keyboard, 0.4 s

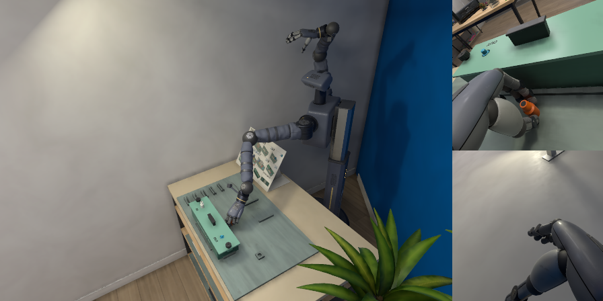R 382 393 1733, -61 73 31, -79 -60 -13, 96, tips 15 -12 123, 21 106 124, 4 106 125, -13 107 122, -28 104 102. L -88 1186 1104, -20 98 -1, 53 12 84, 16, tips 15 -30 125, 24 -60 126, 7 -61 126, -10 -40 66, -22 -39 59. Base. Camera 1219, -5 53 84, 100 10 0

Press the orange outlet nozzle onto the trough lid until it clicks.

L> r18 s1 x15 thumb 3 -24 -9 index -2 8 -4 middle -1 8 -5 ring 0 0 -2 little 1 0 -3
